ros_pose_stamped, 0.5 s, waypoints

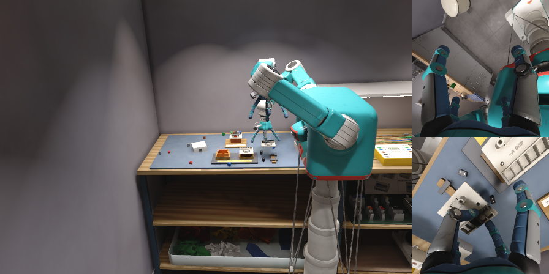R 256 -428 111, -1 1 -100, 1 -100 -1, 21, tips 0 -13 122, 76 0 122, 0 22 124, -80 0 120. L 271 60 426, 1 50 -87, -1 -87 -50, 126, tips 0 73 123, 73 0 123, 0 -73 123, -73 0 123. Base. Camera 354 1368 864, 13 -92 -37, -99 -11 -7
right_pose: {position: {x: 0.2557, y: -0.4282, z: 0.1109}, orientation: {x: -1.000, y: -0.005, z: 0.005, w: 0.005}}
right_gripper: {position: 0.0215}
right_thumb: {thumb_x: 0.0000, thumb_y: -0.0131, thumb_z: 0.1222}
right_index: {index_x: 0.0760, index_y: 0.0000, index_z: 0.1216}
right_middle: {middle_x: 0.0000, middle_y: 0.0218, middle_z: 0.1235}
right_ring: {ring_x: -0.0802, ring_y: 0.0000, ring_z: 0.1205}
left_pose: {position: {x: 0.2706, y: 0.0598, z: 0.4258}, orientation: {x: -0.967, y: 0.005, z: -0.004, w: 0.256}}
left_gripper: {position: 0.1261}
left_thumb: {thumb_x: 0.0000, thumb_y: 0.0727, thumb_z: 0.1231}
left_index: {index_x: 0.0728, index_y: 0.0000, index_z: 0.1231}
left_middle: {middle_x: 0.0000, middle_y: -0.0728, middle_z: 0.1231}
left_ring: {ring_x: -0.0728, ring_y: 0.0000, ring_z: 0.1231}
base: {forward: 0.0000, left: 0.0000, turn_left: 0.000}

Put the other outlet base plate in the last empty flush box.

right_pose: {position: {x: 0.2566, y: -0.4283, z: 0.1107}, orientation: {x: -1.000, y: -0.005, z: 0.006, w: 0.005}}
right_gripper: {position: 0.0070}
right_thumb: {thumb_x: 0.0000, thumb_y: -0.0035, thumb_z: 0.1170}
right_index: {index_x: 0.0756, index_y: 0.0000, index_z: 0.1217}
right_middle: {middle_x: 0.0000, middle_y: 0.0034, middle_z: 0.1147}
right_ring: {ring_x: -0.0850, ring_y: 0.0000, ring_z: 0.1172}
left_pose: {position: {x: 0.2720, y: 0.0599, z: 0.4254}, orientation: {x: -0.967, y: 0.005, z: -0.003, w: 0.257}}
base: {forward: 0.1442, left: 0.0000, turn_left: 0.000}
